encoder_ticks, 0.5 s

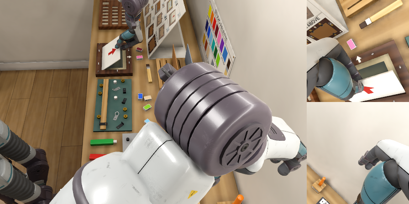R joints 26 75 20 111 76 -95 16, 518 -571 541, 0 0 -100, 100 0 0, 119, tips 21 -14 152, 30 130 154, 6 130 155. L joints 97 50 -120 99 -100 73 -133, 540 329 86, -67 22 -71, -74 -7 67, 0, tips 21 -52 152, 25 -68 155, 9 -56 79. Torso joints 564. Base. Camera 285 -734 988, 25 60 -76, 94 -34 4
2339,2897,2273,3315,2918,965,2224,119,21,-14,152,30,130,154,6,130,155,3151,2622,680,3173,909,2876,530,0,21,-52,152,25,-68,155,9,-56,79,564,0,0,2048

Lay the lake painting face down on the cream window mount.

2340,2898,2272,3315,2918,965,2225,119,21,-14,152,30,130,154,6,130,155,3147,2628,681,3173,911,2868,523,0,21,-49,152,25,-69,155,9,-56,79,564,0,0,2048
